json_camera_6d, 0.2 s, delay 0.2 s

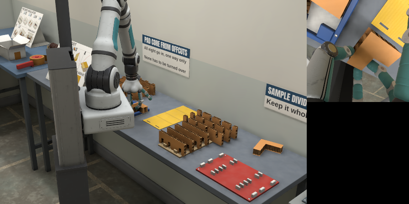R -106 19 2089, 1 91 41, 33 38 -86, 33, tips 0 -24 147, 107 -35 134, 15 21 146, -15 20 147, -106 -35 134. Base. Camera 976, 0 -91 -41
{"arm": {"position": [-0.106, 0.019, 2.089], "rotation": [0.944, -0.145, 0.297, 0.330, 0.379, -0.864], "gripper": 0.033, "thumb": [0.000, -0.024, 0.147], "index": [0.107, -0.035, 0.134], "middle": [0.015, 0.021, 0.146], "ring": [-0.015, 0.020, 0.147], "little": [-0.106, -0.035, 0.134]}, "base": [0.000, 0.000, 0.000]}

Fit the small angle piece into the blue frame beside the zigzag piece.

{"arm": {"position": [-0.183, 0.011, 2.146], "rotation": [0.936, -0.147, 0.321, 0.353, 0.379, -0.855], "gripper": 0.029, "thumb": [0.000, -0.022, 0.145], "index": [0.107, -0.035, 0.134], "middle": [0.014, 0.018, 0.145], "ring": [-0.014, 0.019, 0.146], "little": [-0.107, -0.035, 0.134]}, "base": [0.000, 0.000, 0.000]}
